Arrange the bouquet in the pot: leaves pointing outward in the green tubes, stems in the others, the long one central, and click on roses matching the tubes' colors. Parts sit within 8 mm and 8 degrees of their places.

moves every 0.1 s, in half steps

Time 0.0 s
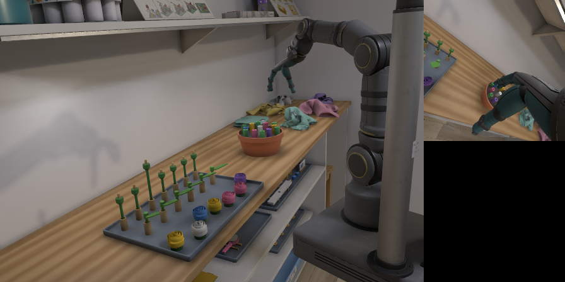C518 R555554550500600500435500576080t513490603i520589604m505590605e595522458

hold
hold
Ri501500500
Rm501500500
Ri502500500m502500500
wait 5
B503497504
B512491515
R501500504 B523481529
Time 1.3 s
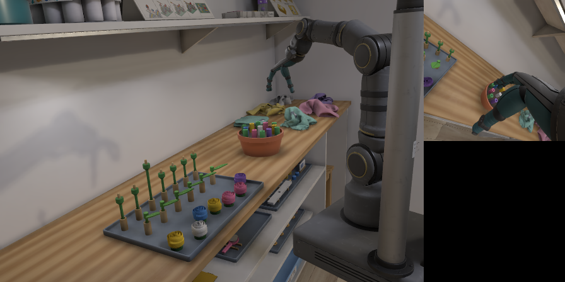C518 R553554550500600500434500575080t513490603i520589604m505590605e594522460

B535473542
B543467552
B548464558
B549463560
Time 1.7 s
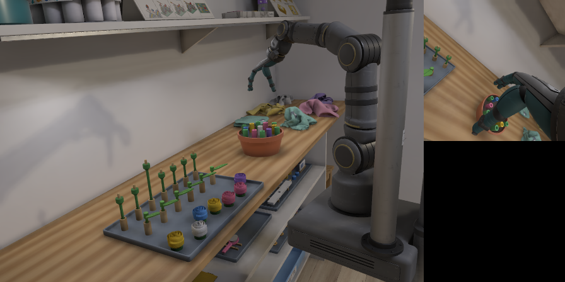C518 R537554564500600500424500565080t513490603i520589604m505590605e591522479

B547465557
B541469550
B532476539
B520484526
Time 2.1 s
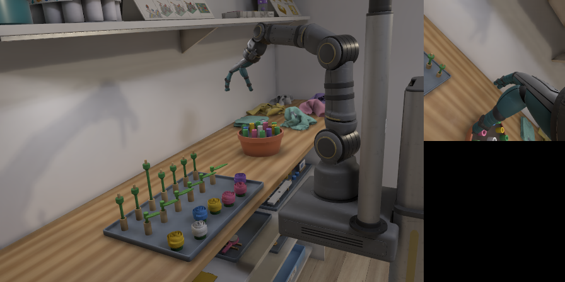C518 R519555575500600500415500553080t513490603i520589604m505590605e584522498

B509493512
R501498494
hold
hold
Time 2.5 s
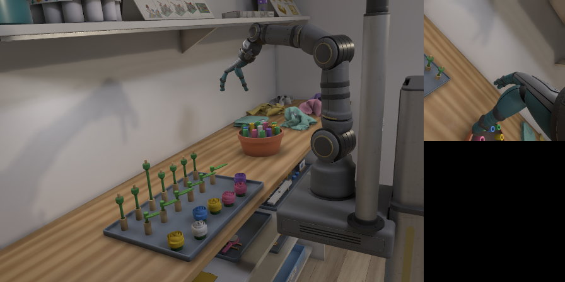C518 R516554575500600500414500552080t513490603i520589604m505590605e583522501

hold
R494492495t500502501i500495501m500497500
R489486484500498500500t500508501i500489501m500492500
R473492458498490501500t500512501i500486501m500488500
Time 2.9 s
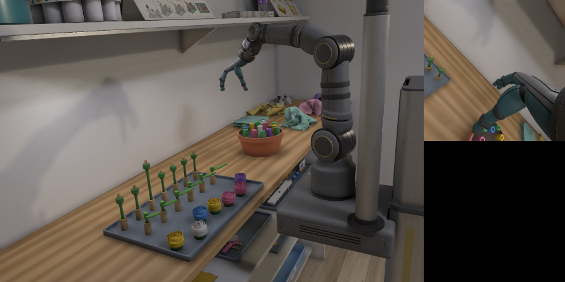C518 R515553574500600500414500551080t513492604i520583605m505586605e583522500

R460506436497484502500t500511501i500489500m500488500
R445524411494476502500t500509500i500489500m500488500
R437536400494472502500t500505499i500490500m500488500
R431546392494468502500t500503498i500489500m500488500
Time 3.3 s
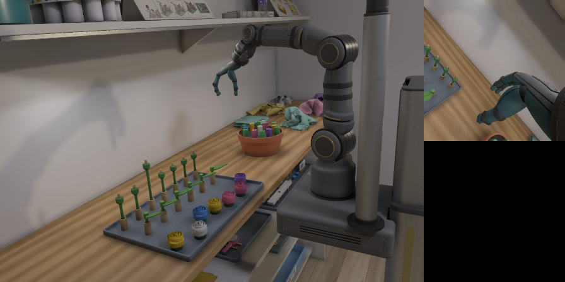C518 R507556561499600498409500541052t513505605i520568606m505571605e585522497

R433548391494468502500t500508500i500489500m500488500
R433550391492468503500t500511500i500494500m500495500
R433550391492468503500t500511500i500496500m500495500
R431550392492468503500t500510500m500496500
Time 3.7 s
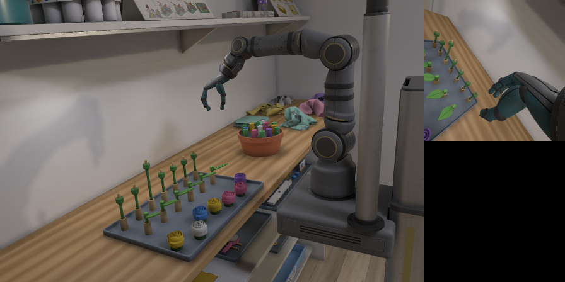C518 R495565542498600494403500522032t513515605i520558606m505560605e585523496

R431550392493468500500t500501499i500497499m500496499
R431550392493468500500t500501500i500499500m500498500
R431550392493468500500t500501500
R431550392491470501500t500506499i500498499m500498499
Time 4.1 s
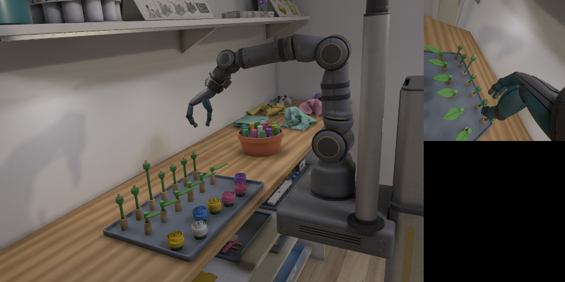C518 R483573522500599490400500503026t513518605i520557606m505557605e581522499

R431550392493470500500t500502500i500501500m500501500
R433550391493468500500t500502500i500501500m500501500
R433548391493468500500
R431548392493468500500
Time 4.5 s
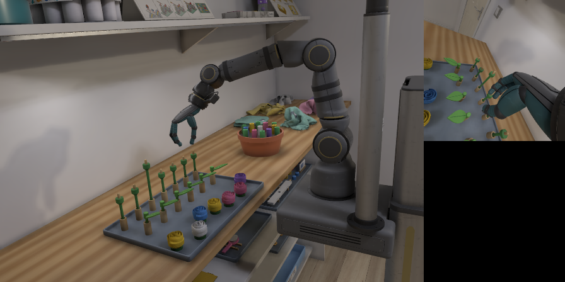C518 R471582503503599486401500484023t513521604i520557605m505557605e571524502

R431548392492468499500
R431550392492468499500
R432550393492470499500
R435548397493470500500
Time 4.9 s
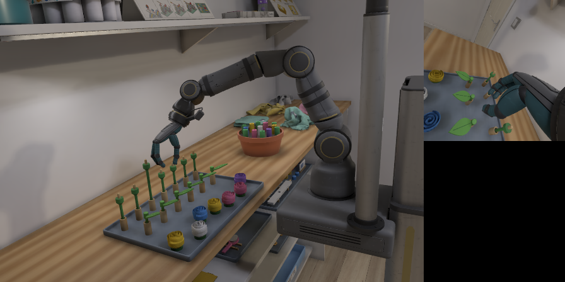C518 R459591484507598483406501466023t513522604i520557605m505557605e556529506

R438544402494472499500
R446542413494474499500
R453538426496478498500
R462534439496484501500
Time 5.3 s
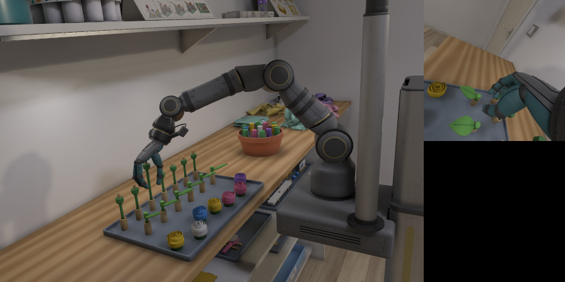C518 R449598468511598481413501451023t513522604i520557605m505557605e541538505

R469528453497488500500
R480524468
R487520482
R494516492
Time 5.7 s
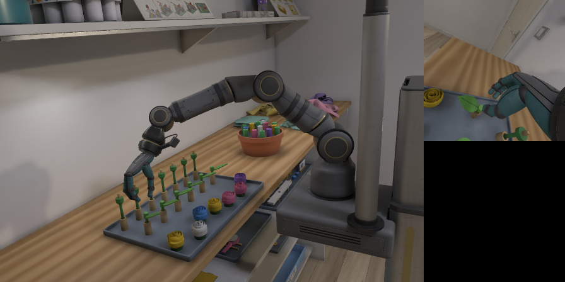C518 R445603461513597481415501447023t513522604i520557605m505557605e535544503

R499514498
R501512502
R501510502
R501508502
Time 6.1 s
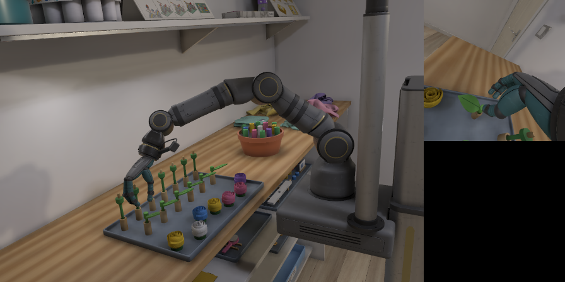C518 R444606461513597481415501447023t513522604i520557605m505557605e534545503

R501506502
hold
R501502504
hold
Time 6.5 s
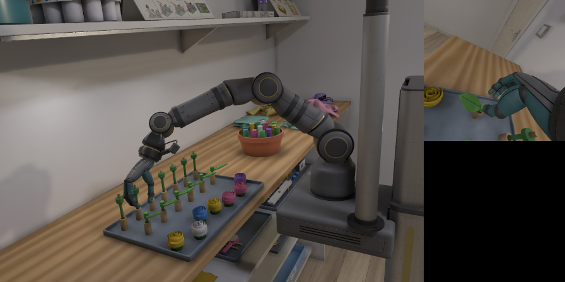C518 R444607461513597481415500447023t513522604i520557605m505557605e534545503

hold
R501500502
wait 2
R503510500498496501500
R503520500496494501500
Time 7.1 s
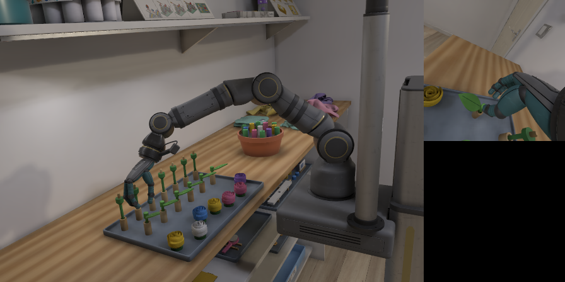C518 R444607461513597481416500446023t513522604i520557605m505557605e534545503

R504532502
R502534503
R501530502
R501524502t500503500i500497500m500498500
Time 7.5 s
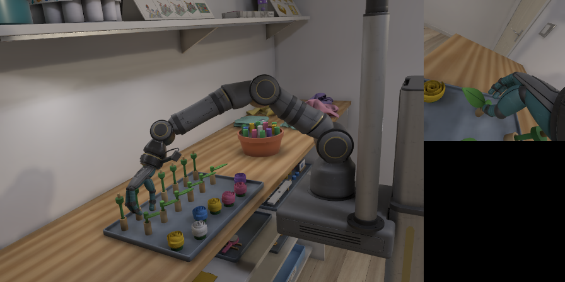C518 R445613461513597479417499444023t513522604i520557605m505557605e532547504

R500516503t500505500i500495500m500496500
R501508502i500495500m500496500
Rt500504500i500495500m500495500
R501500502t500504500i500495500m500495500
